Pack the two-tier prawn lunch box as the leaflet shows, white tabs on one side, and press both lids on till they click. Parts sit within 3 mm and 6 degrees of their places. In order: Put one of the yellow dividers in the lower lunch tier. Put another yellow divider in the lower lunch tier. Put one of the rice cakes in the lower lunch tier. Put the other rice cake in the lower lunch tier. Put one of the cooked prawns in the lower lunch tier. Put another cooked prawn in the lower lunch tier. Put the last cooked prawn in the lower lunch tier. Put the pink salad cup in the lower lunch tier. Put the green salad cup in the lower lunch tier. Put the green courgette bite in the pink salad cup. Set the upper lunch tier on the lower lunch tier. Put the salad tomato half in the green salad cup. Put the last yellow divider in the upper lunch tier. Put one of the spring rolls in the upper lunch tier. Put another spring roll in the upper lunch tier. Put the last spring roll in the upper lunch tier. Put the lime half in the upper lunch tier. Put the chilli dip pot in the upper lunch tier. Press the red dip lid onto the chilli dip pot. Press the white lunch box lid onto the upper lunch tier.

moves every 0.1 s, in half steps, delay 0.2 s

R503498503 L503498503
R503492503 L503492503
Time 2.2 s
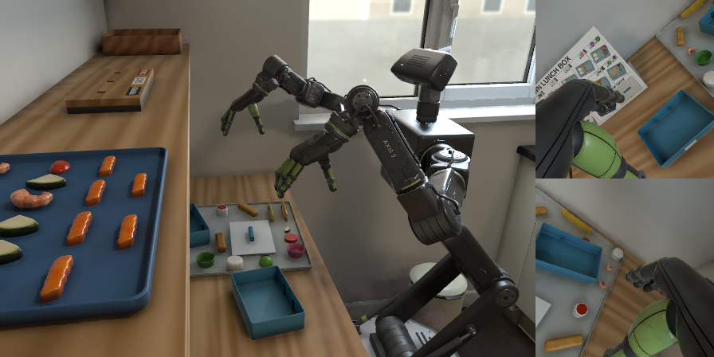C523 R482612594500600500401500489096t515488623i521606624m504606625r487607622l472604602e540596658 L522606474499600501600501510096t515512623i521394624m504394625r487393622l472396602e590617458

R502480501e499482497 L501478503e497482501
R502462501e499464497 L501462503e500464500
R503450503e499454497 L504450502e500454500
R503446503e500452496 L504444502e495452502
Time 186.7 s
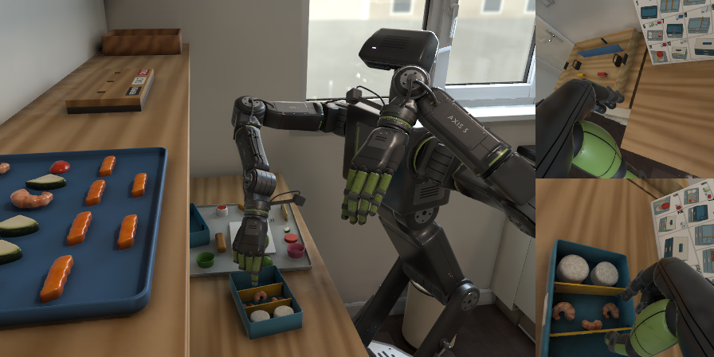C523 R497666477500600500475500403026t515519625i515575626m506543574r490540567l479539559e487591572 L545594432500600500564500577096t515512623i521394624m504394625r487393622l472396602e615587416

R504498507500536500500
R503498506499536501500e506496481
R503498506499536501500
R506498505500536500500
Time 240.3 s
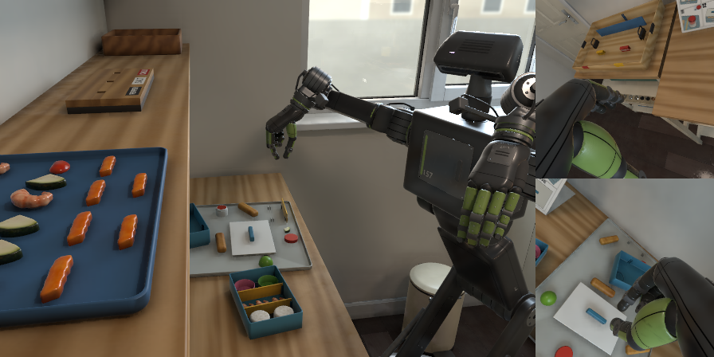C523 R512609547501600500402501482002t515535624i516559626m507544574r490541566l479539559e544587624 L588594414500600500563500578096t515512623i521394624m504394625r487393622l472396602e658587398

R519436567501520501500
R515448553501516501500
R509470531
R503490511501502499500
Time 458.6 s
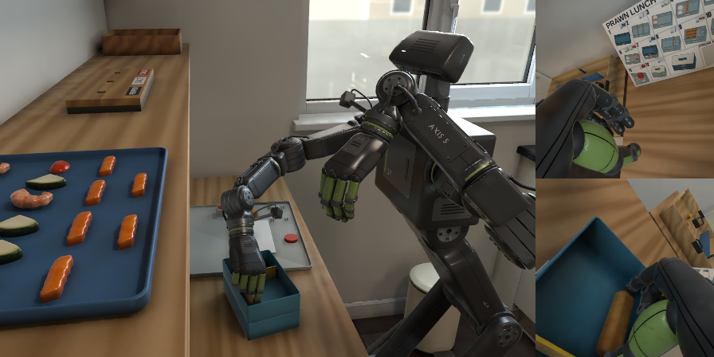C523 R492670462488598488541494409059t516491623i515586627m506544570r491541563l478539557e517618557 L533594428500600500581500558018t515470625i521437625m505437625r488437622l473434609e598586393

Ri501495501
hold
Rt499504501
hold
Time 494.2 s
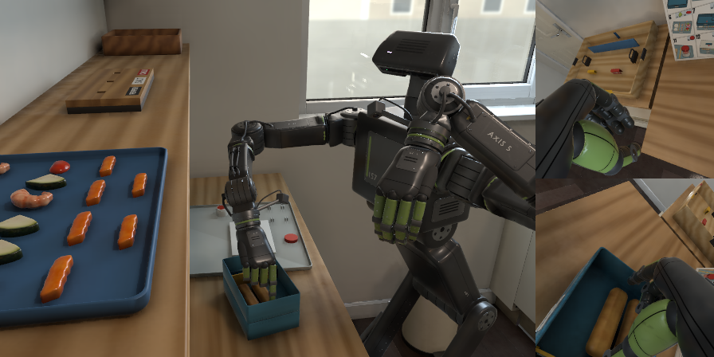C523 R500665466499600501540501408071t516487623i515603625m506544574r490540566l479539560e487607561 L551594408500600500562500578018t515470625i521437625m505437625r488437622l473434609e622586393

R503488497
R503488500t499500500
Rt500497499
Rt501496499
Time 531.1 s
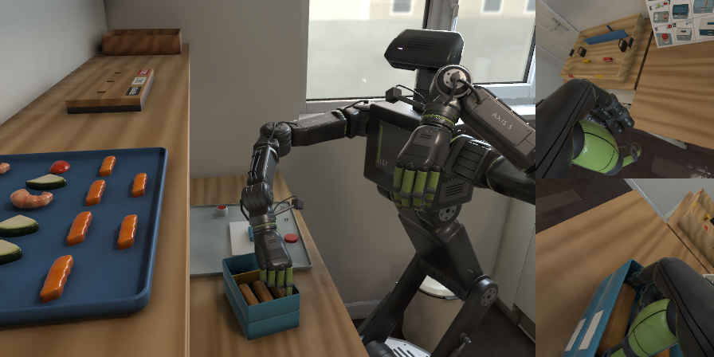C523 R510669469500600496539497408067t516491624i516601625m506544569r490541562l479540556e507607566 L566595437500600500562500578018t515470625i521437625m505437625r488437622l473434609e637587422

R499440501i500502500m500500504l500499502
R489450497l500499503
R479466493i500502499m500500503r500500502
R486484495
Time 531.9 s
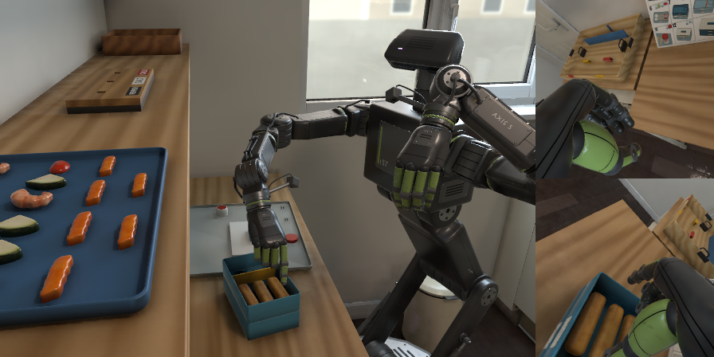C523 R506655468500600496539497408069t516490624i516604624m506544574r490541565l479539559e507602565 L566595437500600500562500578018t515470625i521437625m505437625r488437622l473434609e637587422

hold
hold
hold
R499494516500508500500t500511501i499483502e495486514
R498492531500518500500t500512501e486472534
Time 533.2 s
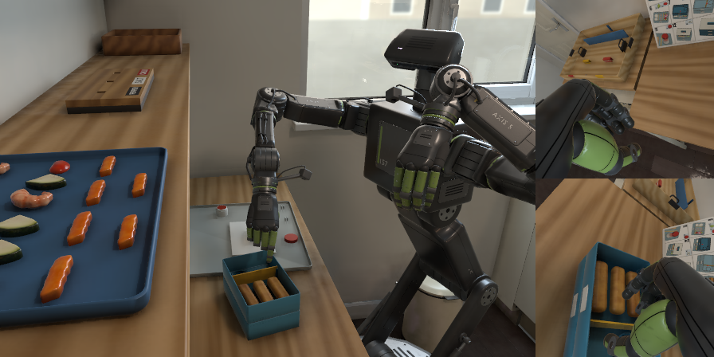C523 R503654488499600500494500400030t515516625i515577625m506544574r490540566l479539560e503584585 L566594437500600500562500578018t515470625i521437625m505437625r488437622l473434609e637587422

R494498555504536499500t500504500i500497500m500500499r500500499l500500499e506464528
R494498555504536499500t500503500i500501500m500500501r500500501l500500501e507468527
R494498552501534499500t500503500i500497500m501500500r500501500l500500499e505478530
R495500554501536499500t500501500i500501500m500500501r500500501l500500501
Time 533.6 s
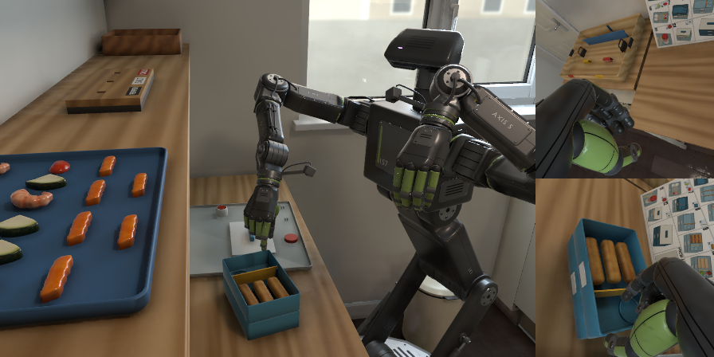C523 R502654499500600502467502406027t515517624i515574625m506544573r490540565l479539559e504577593 L566594437500600500562500578018t515470625i521437625m505437625r488437622l473434609e637587422

R495498554503536497500i500501500
R494500555503536497500
R494500555503534497500
R494500555503534497500
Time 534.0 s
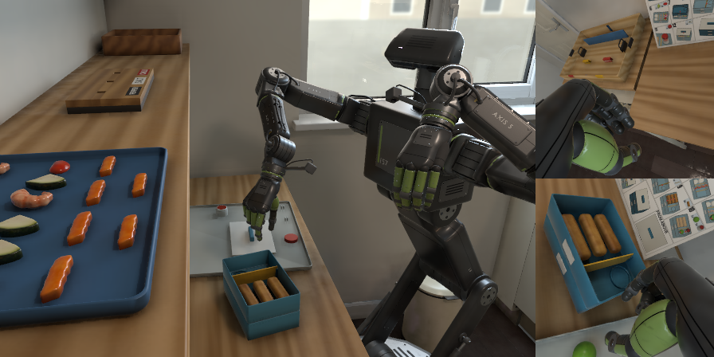C523 R501654509502600503446503416027t515518624i515575625m506544574r490540566l479539559e505575599 L566595437500600500562500578018t515470625i521437625m505437625r488437622l473434609e637587422

R492498554503536497500e506492523
R495502551503534497500
R496516541501526499500
R499528527503516500500
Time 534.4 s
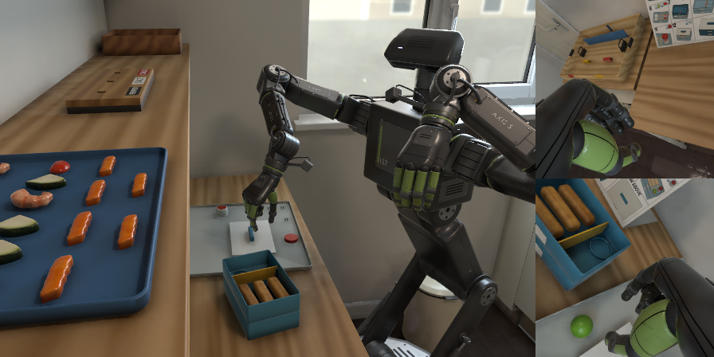C523 R499655522505600503424506436027t515518624i515575625m506544574r490540566l479539560e506574607 L566595437500600500562500578018t515470625i521437625m505437625r488437622l473434609e637587422

R499522513
R500508506500502500500
hold
hold
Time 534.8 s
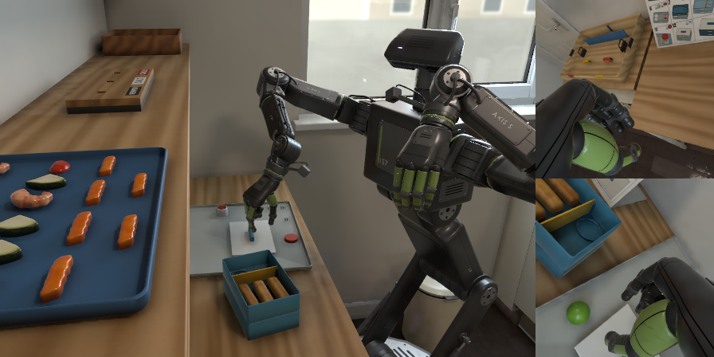C523 R498659525506600504419507442027t515518624i515575625m506544574r490540566l479539560e505576608 L566595437500600500562500578018t515470625i521437625m505437625r488437622l473434609e637587422

R504522493
R508548483
R511566477e487536454
R512568476
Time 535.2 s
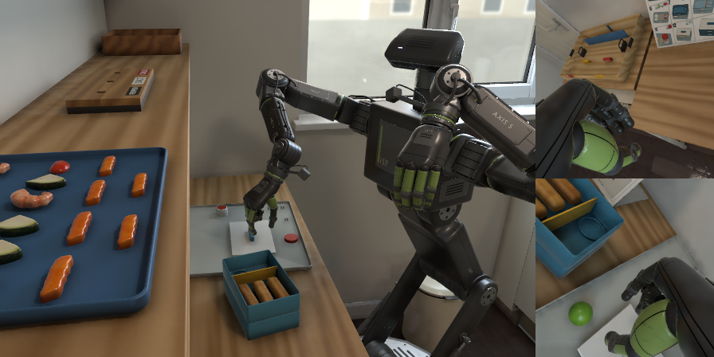C523 R499662524506600504419507442027t515518624i515575625m506544574r490540566l479539560e504578607 L566594437500600500562500578018t515470625i521437625m505437625r488437622l473434609e637587422

R511564483
R506554494
R503540500
R501526501
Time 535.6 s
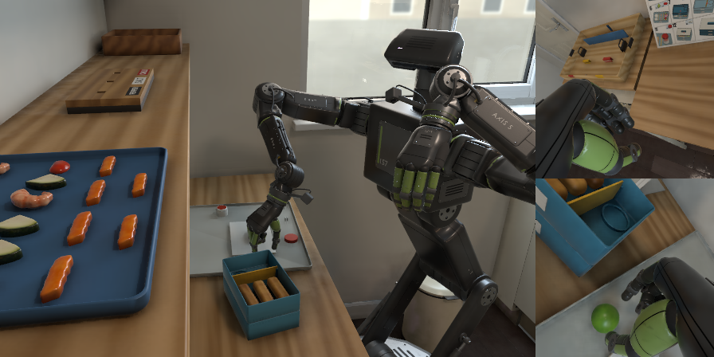C523 R501678519506600504419507442027t515518624i515575625m506544574r490540566l479539560e501589597 L566595437500600500562500578018t515470625i521437625m505437625r488437622l473434609e637587422

R500512503
R500504503
hold
Rt500505500i500495500
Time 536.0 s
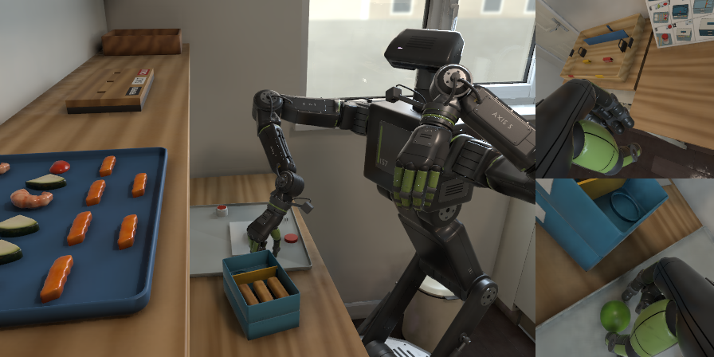C523 R501682519506600504419507442027t515518624i515575625m506544574r490540566l479539560e501592596 L566594437500600500562500578018t515470625i521437625m505437625r488437622l473434609e637587422

hold
Rt500505500i500495500
Rt500504500i500495500
Rt500504500i500495500
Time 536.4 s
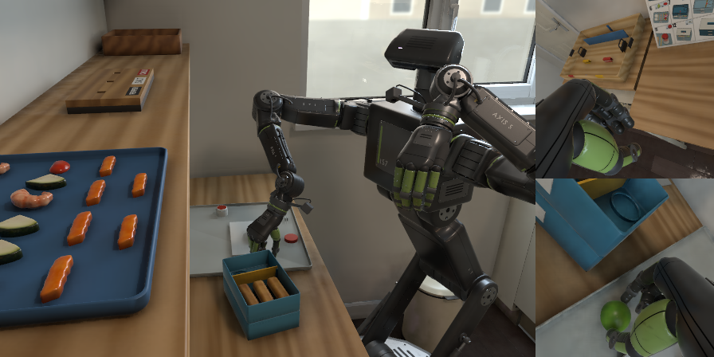C523 R501682519506600504419507442021t515522624i515571625m506544574r490540566l479539560e501592596 L566594437500600500562500578018t515470625i521437625m505437625r488437622l473434609e637587422

Rt500504500i500495500
Rt500502499i500497499
Rt500504499i500495499m500500498r500500498l500500498
Rt500505499i500494499m500500497r500500497
Rt500506499m500500497l501500497
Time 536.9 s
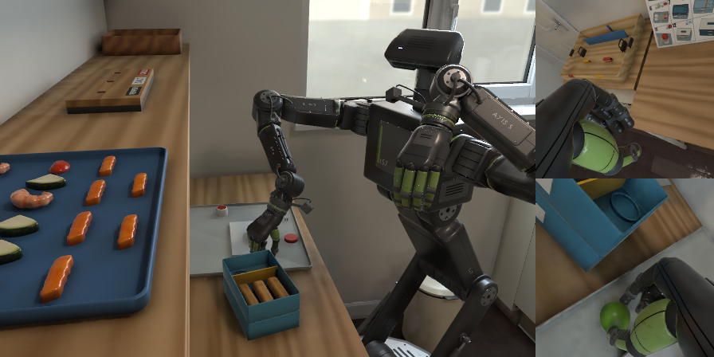C523 R501682519506600504419507442017t515524624i515568626m506544574r490540566l479539560e501592596 L566595437500600500562500578018t515470625i521437625m505437625r488437622l473434609e637587422

Rm500500497r500500497
Ri501495499m500500497r500501498l500501498
hold
R500496503
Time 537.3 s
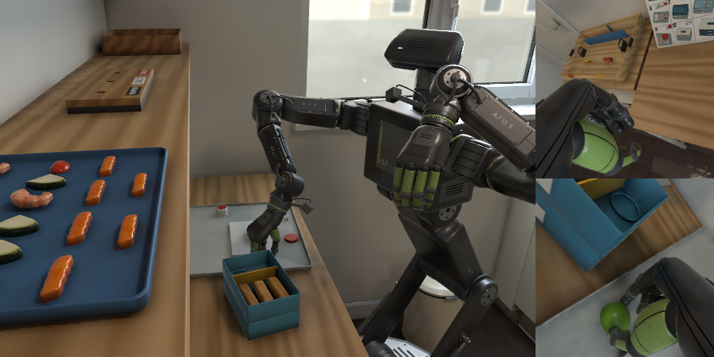C523 R501682519506600504419507442016t515525624i515567626m506544570r490540562l479539556e501592596 L566594437500600500562500578018t515470625i521437625m505437625r488437622l473434609e637587422

R500486503
R501474501e503476500
R501460501
R503452503
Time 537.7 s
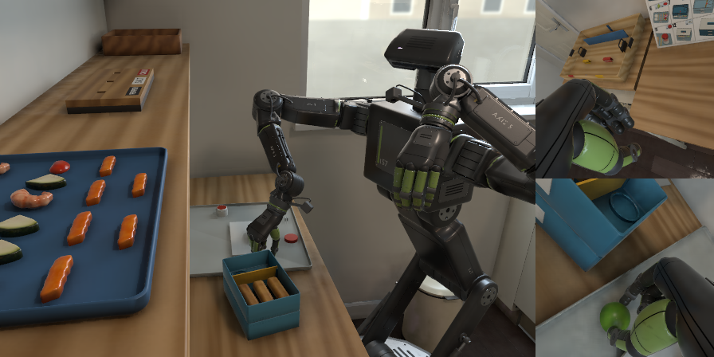C523 R501681519506600504419507442016t515525624i515567626m506544569r490541561l478540555e501590596 L566595437500600500562500578018t515470625i521437625m505437625r488437622l473434609e637587422

R503466503
hold
hold
hold
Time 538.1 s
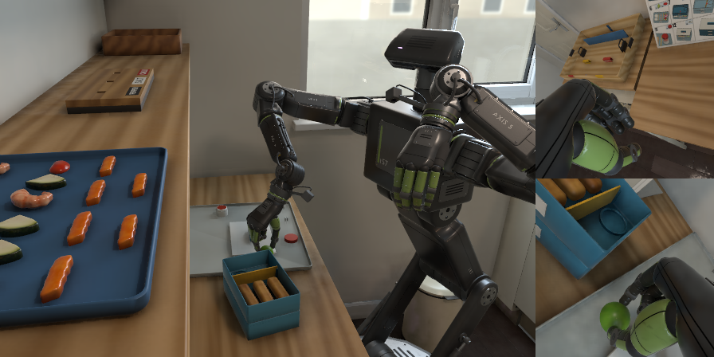C523 R501673519506600504419507442016t515525624i515567626m506544569r490541561l478540555e502585598 L566594437500600500562500578018t515470625i521437625m505437625r488437622l473434609e637587422

hold
R500468503
R500438503
R501418501e516444513
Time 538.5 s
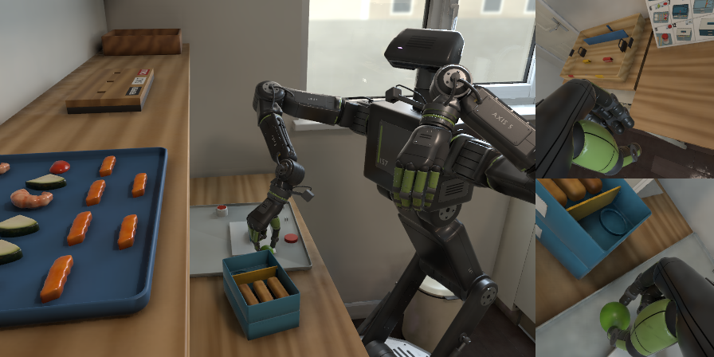C523 R501673519506600504419507442016t515525624i515567626m506544569r490541561l478540555e502584598 L566595437500600500562500578018t515470625i521437625m505437625r488437622l473434609e637587422

R501416496500496500500
R498438470500484500500
R495466442501474499500
R493482427500466500500
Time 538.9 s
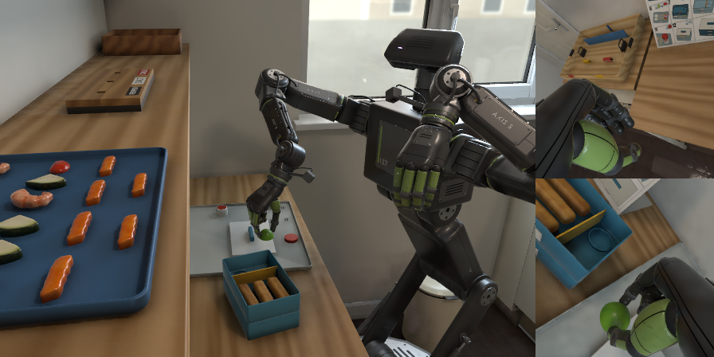C523 R501656518505600504421506439016t515525624i515567626m506544569r490541561l478540555e505574600 L566594437500600500562500578018t515470625i521437625m505437625r488437622l473434609e637587422

R493490424500464500500
R493494427500464500500e502508446
R495496431499466501500
R496512446499474501500
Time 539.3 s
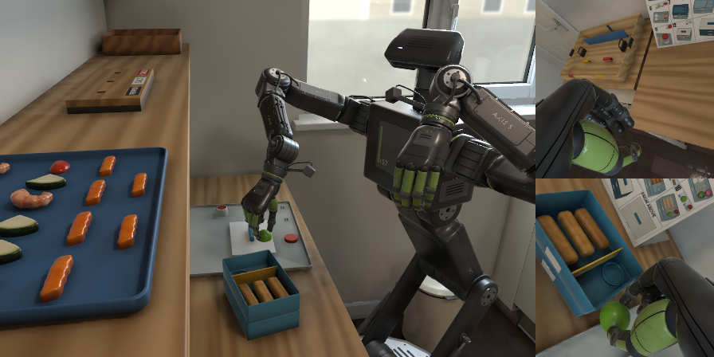C523 R499653501505600506438508422016t515525624i515567626m506544569r490541561l478540555e505575589 L566595437500600500562500578018t515470625i521437625m505437625r488437622l473434609e637587422

R497526466499482501500
R498520487
R500506500497498500500
hold
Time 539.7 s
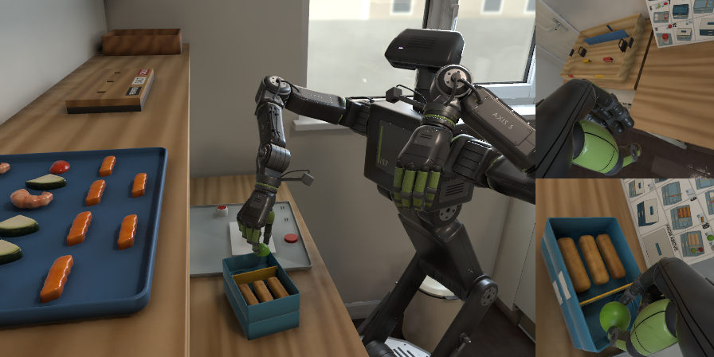C523 R499657491503600507453508412016t515525624i515567626m506544569r490541561l478540555e505580582 L566595437500600500562500578018t515470625i521437625m505437625r488437622l473434609e637587422

hold
R499514504
R497532506
R497542506
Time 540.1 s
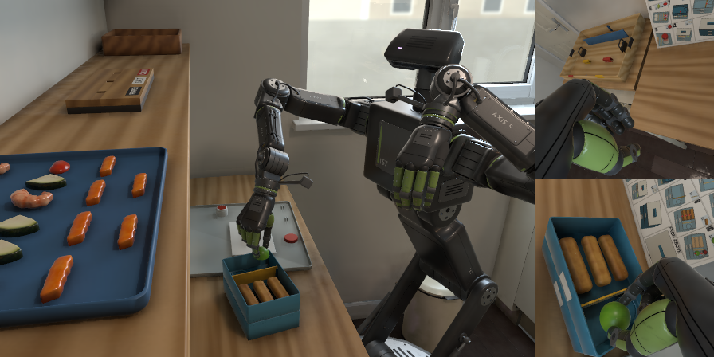C523 R499657491503600506454507412016t515525624i515567626m506544569r490541561l478540555e505580582 L566594437500600500562500578018t515470625i521437625m505437625r488437622l473434609e637587422

R499542504e498518487
R501532504e500512489
R503522503e498516493
R503516503
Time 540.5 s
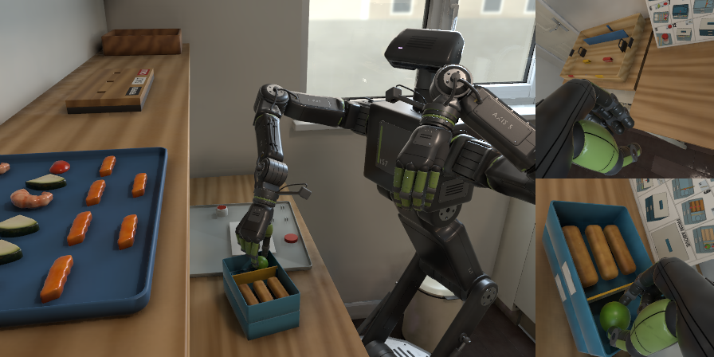C523 R498666491503600506453507412016t515525624i515567626m506544569r490541561l478540555e504585581 L566595437500600500562500578018t515470625i521437625m505437625r488437622l473434609e637587422

R500512503
R500506503
hold
hold
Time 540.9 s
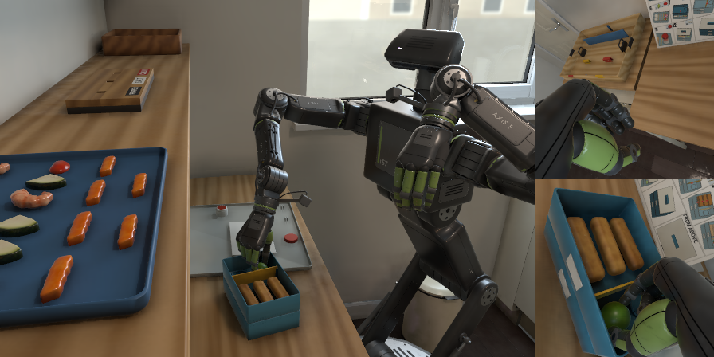C523 R498670491503600506453507412016t515525624i515567626m506544569r490541561l478540555e503587580 L566594437500600500562500578018t515470625i521437625m505437625r488437622l473434609e637587422

Rt501504500i500496499r500500499
Rt500501500i500499500r500500499
Rt500499500i500501500r500500501
Rt500497500i500503500r500500501
Ri500503500
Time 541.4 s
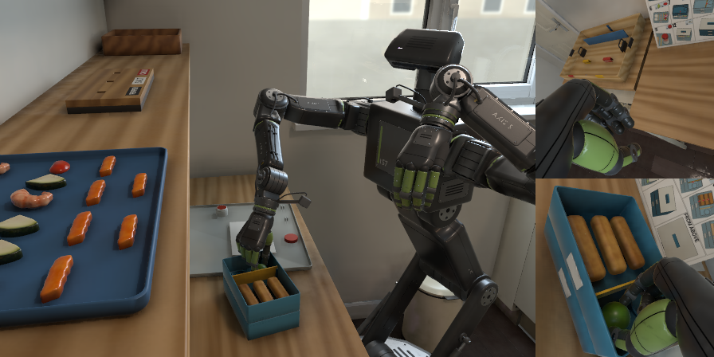C523 R498670491503600506453507412017t515524625i515568626m506544569r490541561l478540555e503587580 L566594437500600500562500578018t515470625i521437625m505437625r488437622l473434609e637587422

hold
Rt500501500i500503500
hold
Ri500503500
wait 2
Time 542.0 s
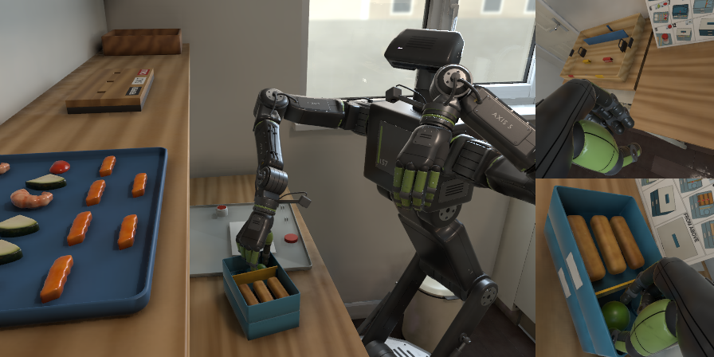C523 R498670491503600506453507412020t515523625i515572626m506544569r491541562l478540555e503587580 L566594437500600500562500578018t515470625i521437625m505437625r488437622l473434609e637587422

R501470501
R501438501t500494500i501507500m500500501r500500501l500500501
R500418506t500490500i500509500m500500503r500500502l500500502e507454515
R499418516i500506500m500500504l501499503e507454521
R488444550500508503500m500500504r500500502e502464549
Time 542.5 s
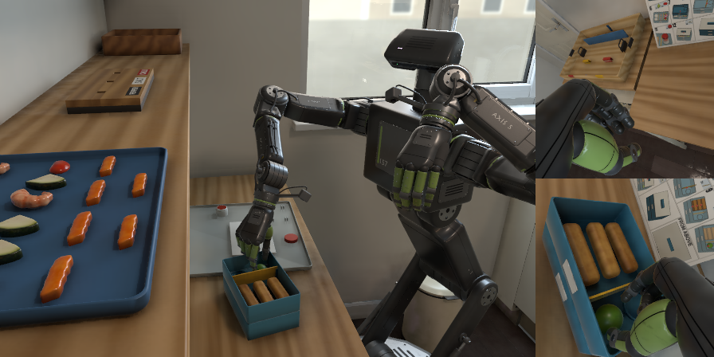C523 R498662491503600506453506412025t515520625i516576626m506544569r491541562l478540556e504581582 L566595437500600500562500578018t515470625i521437625m505437625r488437622l473434609e637587422

R476476585499514504500r499500502l500500501e498476576
R467496602497516506500l500500501
R466502604499518507500m500500501
R468502605499518507500r500500501
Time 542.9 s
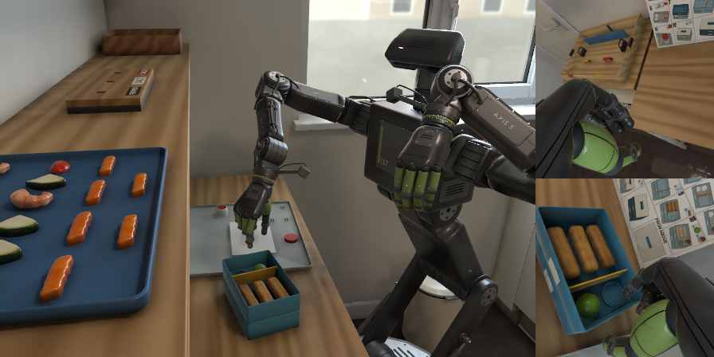C523 R494652503501600505447504415034t515513625i515580626m506544573r490541565l479539559e504576598 L566595437500600500562500578018t515470625i521437625m505437625r488437622l473434609e637587422

R469502604499516507500e511504589
R470504602500516506500e515510587
R470504602500518506500e517532595
R469504604499518507500
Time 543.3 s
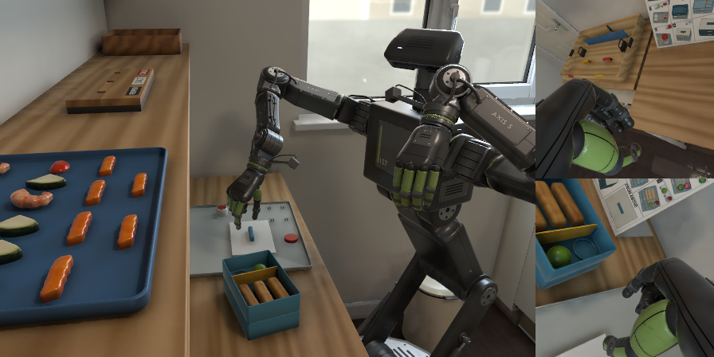C523 R486653526496600503437500423034t515513625i515580626m506544574r490541566l479539559e507577618 L566594437500600500562500578018t515470625i521437625m505437625r488437622l473434609e637587422

R466504604499516507500e531540592
R467502602502516507500e537542589
R469502604502518507500e542540580
R469504601502518507500e546532573
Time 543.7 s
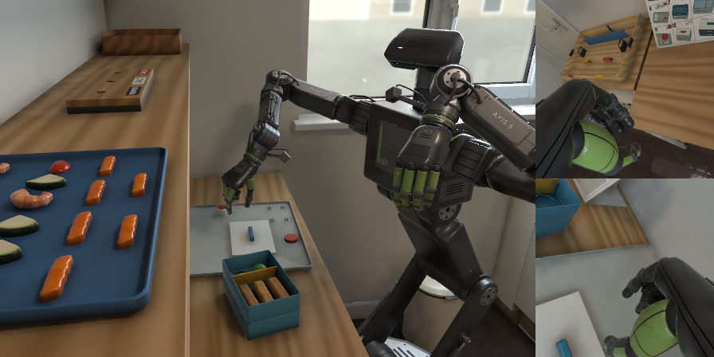C523 R480654545491600503428496431034t515513625i515580626m506544574r490541566l479539559e511584634 L566594437500600500562500578018t515470625i521437625m505437625r488437622l473434609e637587422

R469504601502516507500e552534570
R469502601502516507500e553540563
R469502601502518507500e555534556
R469502601502518507500
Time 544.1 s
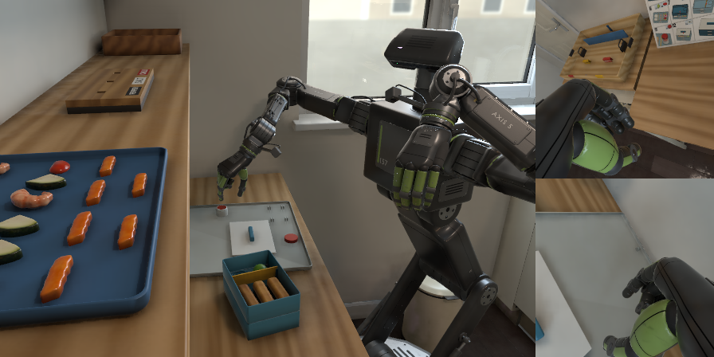C523 R471655570486599505419492442034t515513625i515580626m506544574r490541566l479539559e525595655 L566595437500600500562500578018t515470625i521437625m505437625r488437622l473434609e637587422

R470506599502516507500
R472520589502516507500
R477538575502514507500
R486554545
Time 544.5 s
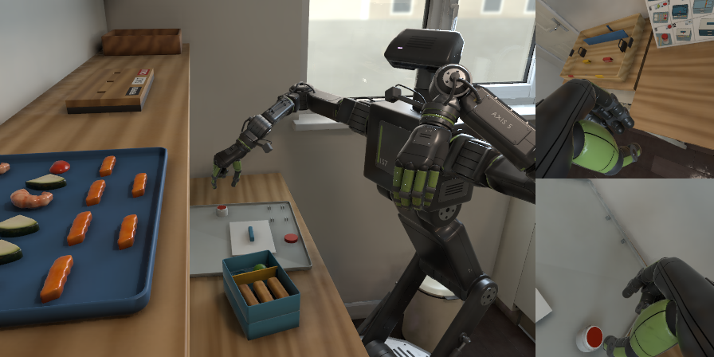C523 R465656590482598508413488451034t515513625i515580626m506544574r490541566l479539559e534599663 L566594437500600500562500578018t515470625i521437625m505437625r488437622l473434609e637587422

R496558516
R501538499
R503512497
hold
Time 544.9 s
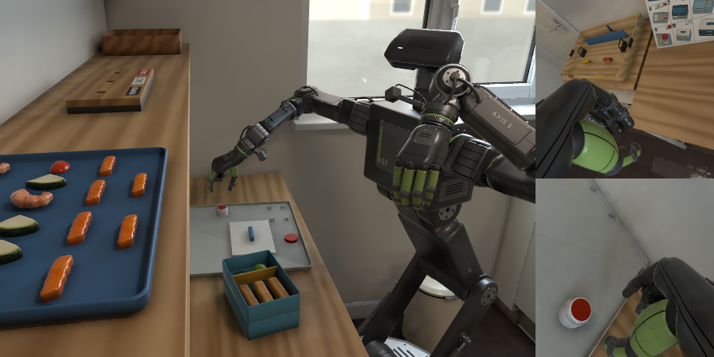C523 R461667601480598509411486457034t515513625i515580626m506544574r490541566l479539559e538602665 L566594437500600500562500578018t515470625i521437625m505437625r488437622l473434609e637587422

hold
hold
hold
hold
R501496499
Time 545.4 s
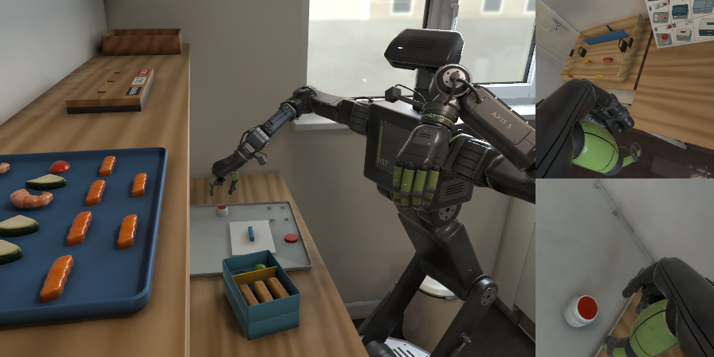C523 R461668600480598509411486457034t515513625i515580626m506544574r490541566l479539559e537602665 L566594437500600500562500578018t515470625i521437625m505437625r488437622l473434609e637587422

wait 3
R504518482
R505538466
R505548469
R504550479
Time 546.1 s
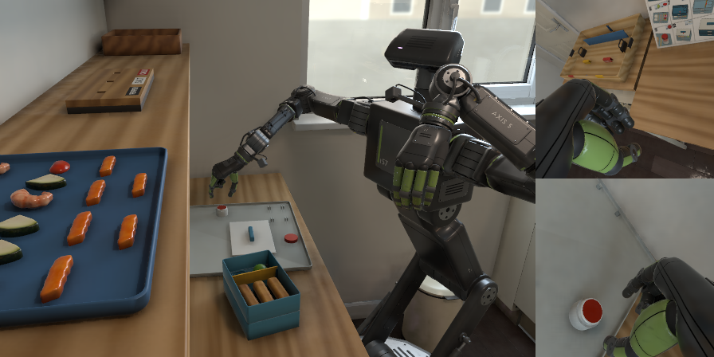C523 R461673596480598509411486457034t515513625i515580626m506544574r490541566l479539559e533602662 L566594437500600500562500578018t515470625i521437625m505437625r488437622l473434609e637587422

R504542490
R504528499500500500500
R503512503
hold
